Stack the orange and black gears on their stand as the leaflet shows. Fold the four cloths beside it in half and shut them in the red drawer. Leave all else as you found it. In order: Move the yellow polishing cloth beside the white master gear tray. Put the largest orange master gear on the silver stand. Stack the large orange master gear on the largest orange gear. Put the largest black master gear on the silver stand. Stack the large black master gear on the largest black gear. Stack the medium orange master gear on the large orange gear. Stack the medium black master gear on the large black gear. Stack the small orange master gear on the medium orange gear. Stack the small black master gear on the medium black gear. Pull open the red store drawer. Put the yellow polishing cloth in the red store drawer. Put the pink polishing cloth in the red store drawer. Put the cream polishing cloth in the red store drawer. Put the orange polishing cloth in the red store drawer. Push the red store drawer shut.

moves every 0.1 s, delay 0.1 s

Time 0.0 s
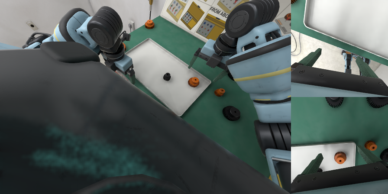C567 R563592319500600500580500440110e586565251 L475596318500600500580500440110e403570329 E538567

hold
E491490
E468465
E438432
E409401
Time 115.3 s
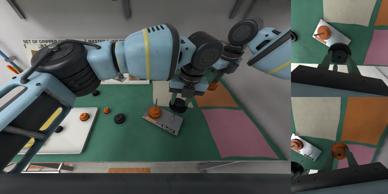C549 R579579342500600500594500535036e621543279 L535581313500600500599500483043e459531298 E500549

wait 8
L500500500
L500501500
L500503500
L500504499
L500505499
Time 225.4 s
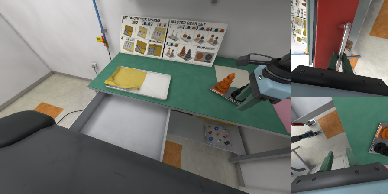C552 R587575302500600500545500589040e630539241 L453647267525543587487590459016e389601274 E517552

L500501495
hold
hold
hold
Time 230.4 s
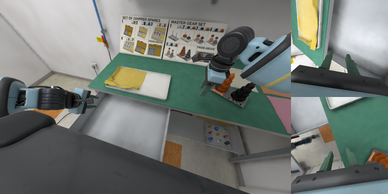C552 R566587328500600500535500594040e610543266 L431611332517582555476557422040e360533270 E517552

R497500503 L515497509497500501500e510574500
R498502503 L515499507496500502500
R498502503 L517497509497500502500
R497502505500499500500 L522497512495500502500
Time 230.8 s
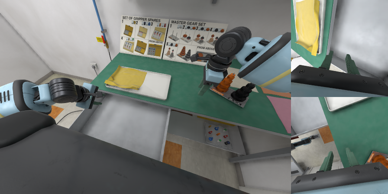C552 R565588330500600500535500594040e609543267 L438610336515586549475551418040e363564270 E517552

R495503506 L529496515493500502500
R494504507500499500500 L536495517492499503500
R494504508 L540494516491499503500
R494503508500499500500 L542492514491500503500
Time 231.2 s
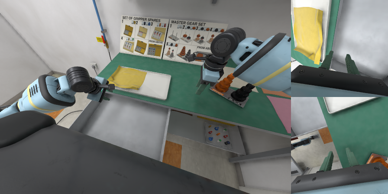C552 R563589332500600500534500594040e607544269 L450608341513591540474542413040e379581283 E517552

R494503508 L543492512492500503500e549502539
R494503508500499500500 L544492510492500503500e542488538
R494504508500499500500 L543492509492500502500e537477536
R493504508500499500500 L544492508492500502500e536472533
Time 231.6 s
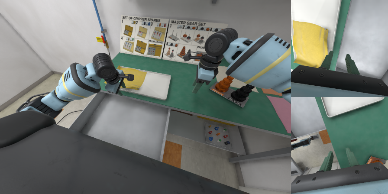C552 R561590335500600500533500594040e603544271 L469605347509596527472528408040e400583301 E517552

R494504508500499500500 L544492508493499502500e537469530
R494503508 L544491509493499502500e541472525
R494504508500499500500 L544491509492500502500e543473520
R493504509 L544491508492500502500e548477516
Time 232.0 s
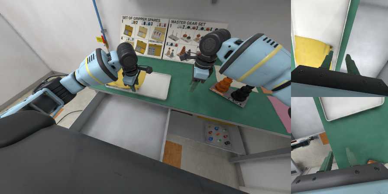C552 R558592339500600500531500595040e599545274 L488601350505599516471517406040e416571314 E517552

R494504508500499500500 L544491509493500502500
R494503507 L542492508493500502500
R495502507501499500500 L537492507494500501500
R496502505 L529494505496500501500
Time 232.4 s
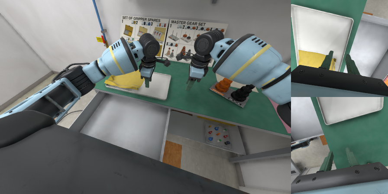C552 R555593342500600499530501595040e594545276 L507597354501600504471504404040e438563319 E517552

R497502503 L519496504497500501500
R498501502 L511498502
hold
hold
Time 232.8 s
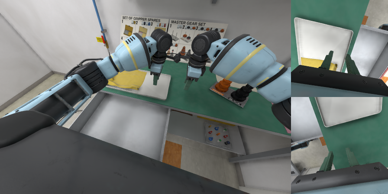C552 R554594344500600500529500596040e592545277 L516595355500600499471499404040e450559319 E517552

hold
hold
hold
B500502500
B500506500
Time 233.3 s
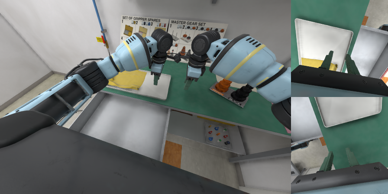C552 R554594344500600500529500596040e592545277 L516595355500600499471499404040e450559319 E517552

B500510500
B500515500
B500519500
B500522500
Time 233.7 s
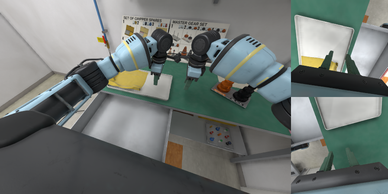C552 R554594344500600500529500596040e592545277 L516595355500600499471499404040e450559319 E517552

B500525500
B500529500
B500532500
B500534500
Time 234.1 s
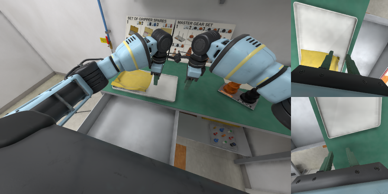C552 R554594344500600500529500596040e592545277 L516595355500600499471499404040e450559319 E517552

B500535500
B500537500
B500538500
B500538499
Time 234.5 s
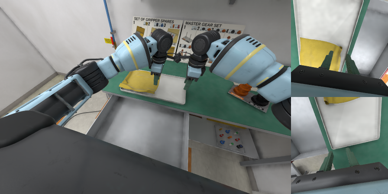C552 R554594344500600500529500596040e592545277 L516595355500600499471499404040e450559319 E517552

B500538499
B500538500
B500537500
B500536500
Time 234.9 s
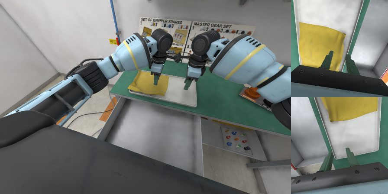C552 R554594344500600500529500596040e592545277 L516595355500600499471499404040e450559319 E517552

B500534500
B500531500
B500529500
B500526500
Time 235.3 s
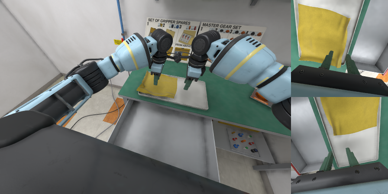C552 R554594344500600500529500596040e592545277 L516595355500600499471499404040e450559319 E517552

B500522500
B500518500
B500514500
B500510500
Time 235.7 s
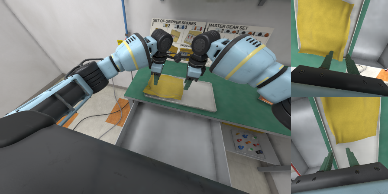C552 R554594344500600500529500596040e592545277 L516595355500600499471499404040e450559319 E517552

B500506500
hold
hold
hold
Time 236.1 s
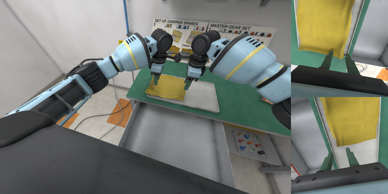C552 R554594344500600500529500596040e592545277 L516595355500600499471499404040e450559319 E517552

E488500
E465500
E441500
E432500
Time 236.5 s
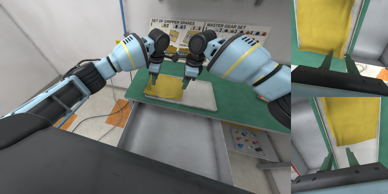C552 R549594346500600500525500597040e590545281 L510595356500600499475499403040e446559316 E515552

E446500
hold
hold
hold
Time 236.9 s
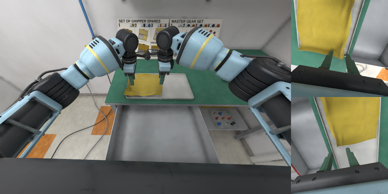C552 R520594355500600500501500600040e576545301 L480595355500600499499499400040e427559301 E501552

hold
hold
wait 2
R500505500e499513500 L500505500e502509500
R500514500499500500500e497533501 L500514500e504524500
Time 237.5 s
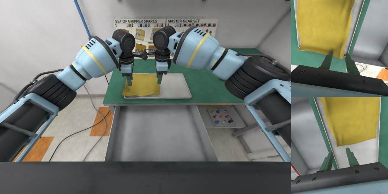C552 R518594355500600500500500600040e575545302 L479595354500600499500499400040e426559300 E500552

R500523499e496547502 L500523499499500500500e505536501
R500526500e496549502 L500525500e506539501
R500524500e495546501 L500524501e505536501
R500521500e494541501 L500521500e505532501
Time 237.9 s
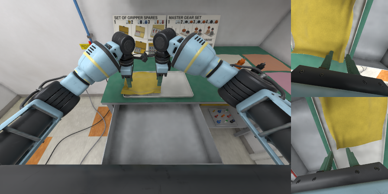C552 R518595352500600499500501600040e573555300 L478597352501600498500498400040e428565297 E500552

R500515501501500500500e494535501 L500515500501500500500e504528501
Re494524500 Le505519501
R500500500
hold
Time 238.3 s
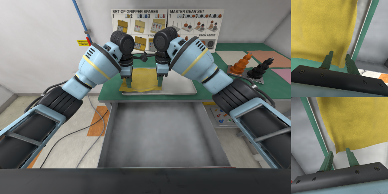C552 R518593350500600500500500600040e571561298 L478595349501600499500499400040e430568295 E500552

L500500500
hold
hold
R500501502 L500501502
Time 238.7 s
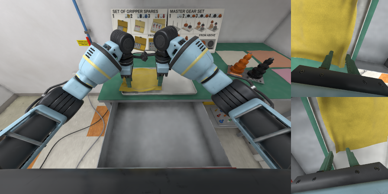C552 R518593350500600500499500600040e570561298 L479594349501600499500499400040e431568295 E500552

R500502505 L499501505
R498503509e497492502 L498502509e499490503
R497504513e494489503 L498503514501500501500e498484505
R498505517 L497502519e501481505
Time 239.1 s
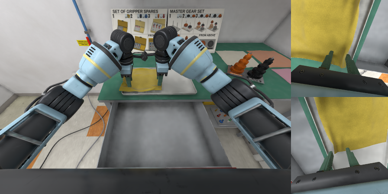C552 R518594352500600500500500600040e569560298 L478595351501600499500499400040e431566296 E500552

R498507520 L497503521e508483505
R497509520 L497505521
R497511518 L497508519
R498513514 L498510515501500500500
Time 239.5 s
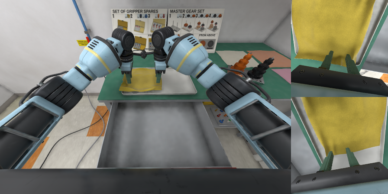C552 R517596360500600500500500600040e563556299 L477596360500600499501499400040e434559298 E500552

R499513510 L499511511
R500512507 L500510507
R500509504 L500507504
R500505502 L500504501
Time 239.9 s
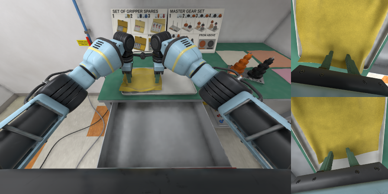C552 R516602364500600500500500600040e557555299 L476600365500600500501500400040e438557298 E500552

L500502500
hold
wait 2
R500501500 L500501500
R500502500 L500502500
